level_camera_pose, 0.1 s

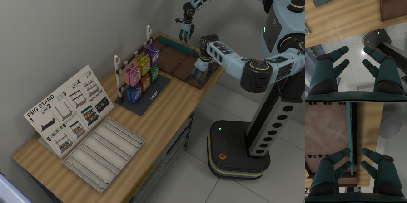R 229 1120 1481, 0 100 0, 59 0 81, 23, tips 19 -20 131, 19 20 131, -19 20 131, -19 -20 131. L 241 935 919, -3 100 3, 77 1 64, 33, tips 19 25 131, 19 -25 131, -19 -25 131, -19 25 132. Base. Camera 2015, 0 77 63, 100 0 0
R557780620500600500559500581023t500500500i500500500m500500500r500500500 L560734480497600503577501564033t500500500i500500500m500500500r500500500 B500500500

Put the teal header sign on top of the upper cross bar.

R557781619500600500559500581024t500501500m500499500 L560734480497600503577501564034
